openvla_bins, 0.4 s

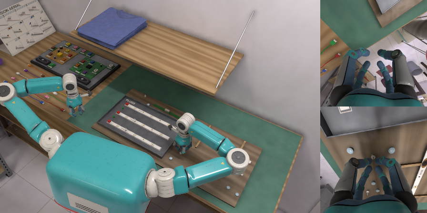R 114 222 1522, -3 70 71, 100 -2 6, 15, tips 0 -14 123, 14 0 123, 0 14 123, -14 0 123. L -452 31 1594, -3 70 71, 94 27 -23, 29, tips 0 21 123, 21 0 123, 0 -21 123, -21 0 123. Base. Camera 2116, 3 -70 -71

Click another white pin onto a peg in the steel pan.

125 138 139 128 128 128 15 128 131 129 124 128 128 128 124 128 133 128 128 128 128 128 128 128 128 58 128 128 128 128 128 128 128 128 128 128 128 128 128 128 128
